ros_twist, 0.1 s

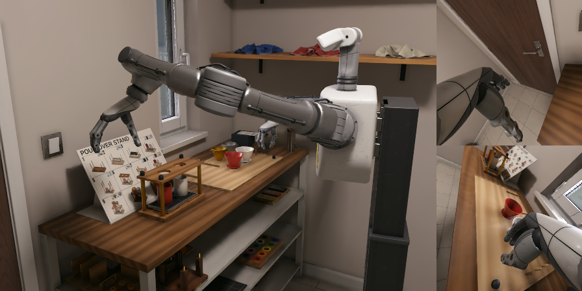R 464 -663 952, 0 0 -100, 77 64 0, 28, tips 15 29 134, 26 73 136, 7 73 135, -11 43 71. L 676 408 1230, 0 0 -100, -71 -71 0, 104, tips 9 10 133, 25 -112 135, 7 -113 135, -11 -113 131. Base. Camera -7 1433 1564, 32 -91 -27, -94 -33 -1

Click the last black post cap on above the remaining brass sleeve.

right_twist: {linear: {x: -0.066, y: -0.136, z: -0.045}, angular: {x: 0.00, y: 0.00, z: 0.00}}
right_gripper: {position: 0.028}
right_thumb: {thumb_x: 0.000, thumb_y: 0.000, thumb_z: 0.000}
right_index: {index_x: 0.000, index_y: 0.000, index_z: 0.000}
right_middle: {middle_x: 0.000, middle_y: 0.000, middle_z: 0.000}
right_ring: {ring_x: 0.000, ring_y: 0.000, ring_z: 0.000}
left_twist: {linear: {x: 0.001, y: -0.003, z: 0.001}, angular: {x: 0.00, y: 0.00, z: 0.00}}
left_gripper: {position: 0.104}
left_thumb: {thumb_x: 0.000, thumb_y: 0.000, thumb_z: 0.000}
left_index: {index_x: 0.000, index_y: 0.000, index_z: 0.000}
left_middle: {middle_x: 0.000, middle_y: 0.000, middle_z: 0.000}
left_ring: {ring_x: 0.000, ring_y: 0.000, ring_z: 0.000}
cmd_vel: {linear: {x: 0.000, y: 0.000}, angular: {z: 0.00}}
